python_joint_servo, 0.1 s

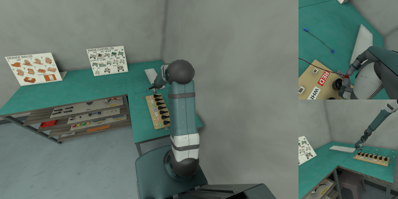R joints 7 35 104 6 -1, 647 -55 79, -4 0 -100, 99 -11 -4, 2, tips 17 34 106, 18 58 107, 7 44 65. Torso joints 618. Base. Head -14 49. Camera 15 154 746, 64 -16 -75, -25 -97 0
arm.servo_j([0.119, 0.615, 1.818, 0.104, -0.011])
arm.gripper.move(0.002)
arm.move_thumb(0.017, 0.034, 0.106)
arm.move_index(0.018, 0.058, 0.107)
arm.move_middle(0.007, 0.044, 0.065)
torso.move(0.618)
base.move(0.000, 0.000, 0.000)
head.move(-0.251, 0.855)

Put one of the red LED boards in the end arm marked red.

arm.servo_j([0.155, 0.666, 1.783, 0.093, -0.002])
arm.gripper.move(0.000)
arm.move_thumb(0.018, 0.035, 0.105)
arm.move_index(0.019, 0.055, 0.106)
arm.move_middle(0.007, 0.044, 0.066)
